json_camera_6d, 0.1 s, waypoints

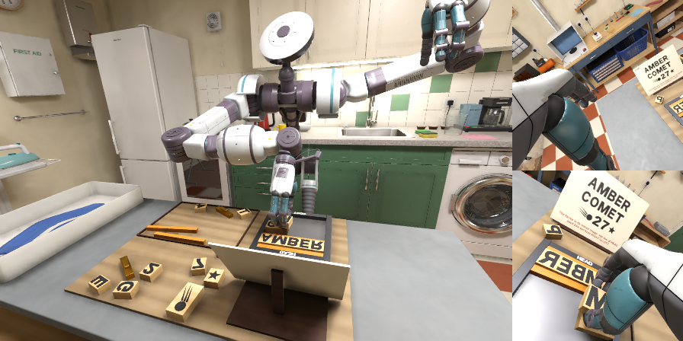R 92 150 765, 4 96 29, -43 28 -86, 40, tips 22 28 153, 30 87 155, 6 88 154. L 441 -282 587, 6 95 32, 31 -32 89, 119, tips 21 14 152, 30 -130 154, 6 -130 154. Base. Camera 1288, -5 -95 -32
{"right": {"position": [0.092, 0.150, 0.765], "rotation": [0.900, 0.095, -0.424, -0.433, 0.278, -0.857], "gripper": 0.040, "thumb": [0.022, 0.028, 0.153], "index": [0.030, 0.087, 0.155], "middle": [0.006, 0.088, 0.154]}, "left": {"position": [0.441, -0.282, 0.587], "rotation": [-0.949, -0.050, 0.313, 0.312, -0.322, 0.894], "gripper": 0.119, "thumb": [0.021, 0.014, 0.152], "index": [0.030, -0.130, 0.154], "middle": [0.006, -0.130, 0.154]}, "base": [0.000, 0.000, 0.000]}

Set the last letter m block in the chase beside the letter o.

{"right": {"position": [0.110, 0.145, 0.771], "rotation": [0.890, 0.097, -0.446, -0.455, 0.276, -0.847], "gripper": 0.025, "thumb": [0.022, 0.045, 0.150], "index": [0.030, 0.076, 0.152], "middle": [0.006, 0.083, 0.153]}, "left": {"position": [0.441, -0.282, 0.587], "rotation": [-0.949, -0.053, 0.312, 0.312, -0.318, 0.895], "gripper": 0.119, "thumb": [0.021, 0.014, 0.152], "index": [0.030, -0.130, 0.154], "middle": [0.006, -0.130, 0.154]}, "base": [0.000, 0.000, 0.000]}
